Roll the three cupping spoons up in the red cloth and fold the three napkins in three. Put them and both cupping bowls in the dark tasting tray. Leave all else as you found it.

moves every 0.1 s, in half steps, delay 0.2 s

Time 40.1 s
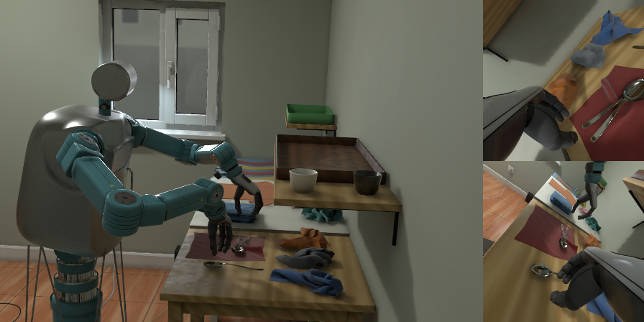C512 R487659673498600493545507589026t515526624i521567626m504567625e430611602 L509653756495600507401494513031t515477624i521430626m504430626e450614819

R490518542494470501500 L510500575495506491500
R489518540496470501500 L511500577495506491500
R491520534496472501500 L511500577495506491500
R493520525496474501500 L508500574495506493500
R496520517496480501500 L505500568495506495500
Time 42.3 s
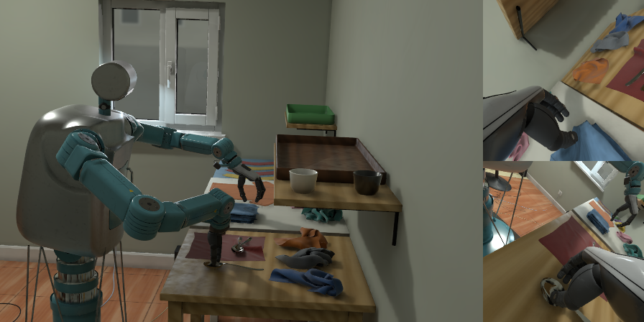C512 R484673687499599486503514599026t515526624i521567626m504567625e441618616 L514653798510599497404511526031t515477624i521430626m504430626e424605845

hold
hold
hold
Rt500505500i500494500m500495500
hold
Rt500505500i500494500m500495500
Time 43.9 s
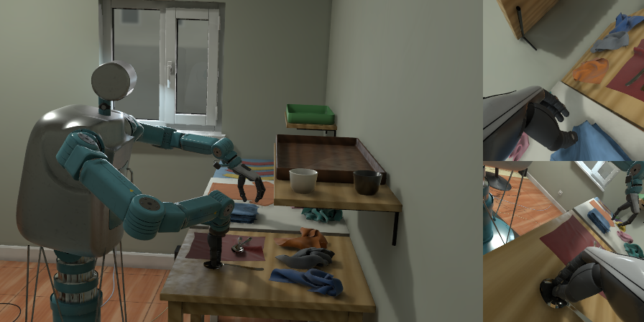C512 R484674687500599486503514599002t515536626i522553626m504553626e441618616 L514653798510599497404511526031t515477624i521430626m504430626e424605845

Rt502518493i498487495m500493497
hold
Ri499488495m501494497
hold
hold
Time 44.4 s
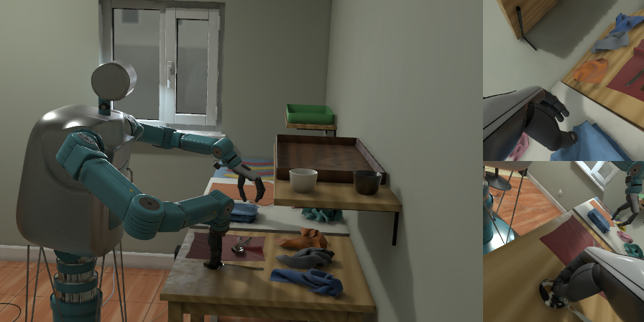C512 R484674687500599486503514599000t515539624i520551626m503551626e441618616 L514653798510599497404511526031t515477624i521430626m504430626e424605845

R502500500
R500494502498502500500
R500488502
R500482502
R502480502498502500500
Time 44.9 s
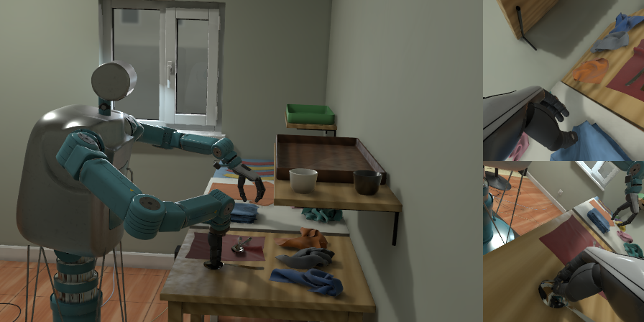C512 R485674687500599486503514599000t516539624i523550625m504551625e441618616 L514653798510599497404511526031t515477624i521430626m504430626e424605845

R500480502
R500480502
R500482500498502500500
R500486502
R500488502498500500500
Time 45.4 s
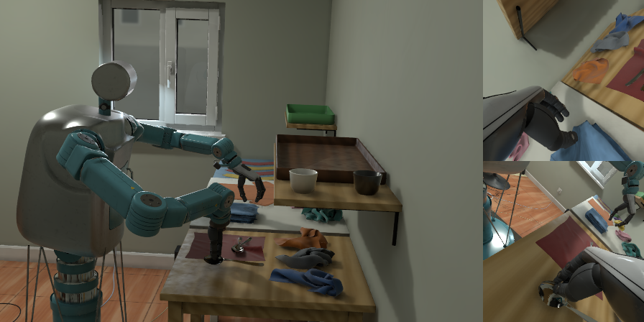C512 R485669687499599484505516599000t516539624i523550625m504551625e442616616 L514653798510599497404511526031t515477624i521430626m504430626e424605845

hold
hold
hold
R503496504500506500500
R507492509500512500500 L500500498
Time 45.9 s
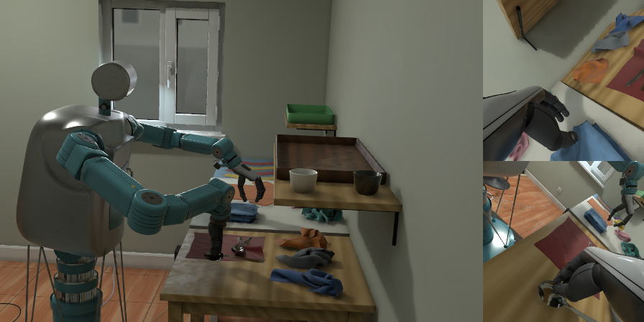C512 R485666687499598483505517598000t516539624i523550625m504551625e443614616 L514653798510599497404511526031t515477624i521430626m504430626e424605845

R510488513500518498500 L499500496
R512486514499522496500 L501502496
R513482518499526496500 L501500494500502500500
R513482522499528496500 L501500494
R515482524499528496500 L501500494
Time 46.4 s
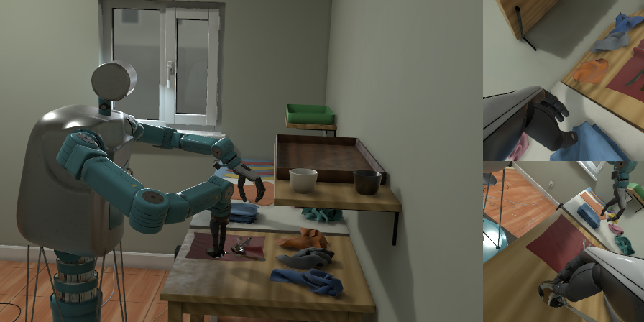C512 R486665689498598483515518597000t516539624i523550625m504551625e444614617 L514653798510599497404511526031t515477624i521430626m504430626e425606845

R515484524499530496500 L499500494
R515488524497532496500 L499500494
R515494524497530496500 L499500494
R515498524498530498500
R515500524498530498500 L499500496
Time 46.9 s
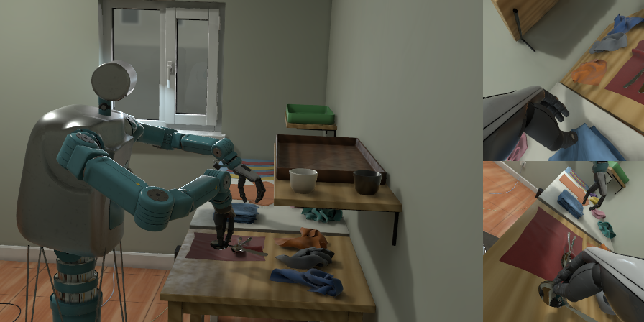C512 R490660696496598482543518588000t516539624i523550625m504551625e447613621 L514653796510599497404511526031t515477624i521430626m504430626e425606844

R515500524498532498500 L499500494
R517500524498532498500e516496528
R517500524498530498500 L501500496e504494499
R516500526498530498500 L501500496
R515500524498530498500 L499500496
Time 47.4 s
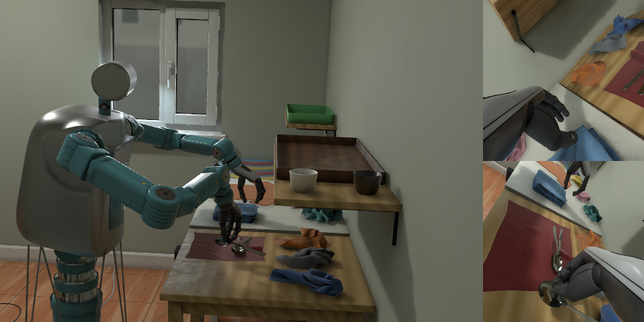C512 R494660701493598482564518574000t516539624i523550625m504551625e451614628 L514653795510599497404511526031t515477624i521430626m504430626e426606844

R515500524498530498500 L499500496
R515500524496532499500 L499500496
R516500526496532499500t502517494i497490496 L499500496
R518500526498530498500 L499500496
R518500526498530498500 L499500496
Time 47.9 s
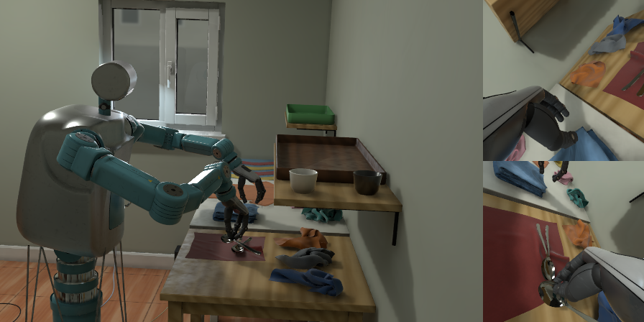C512 R499660708488598482584519551000t516539624i523550625m504551625e454614638 L514653794510599497404511526031t515477624i521430626m504430626e426606844

R516500526498530498500 L499500494
R516500526498530498500
R515502524496530499500 L499500496
R518502526496532499500 L499500496
R516502526498532498500 L499500496
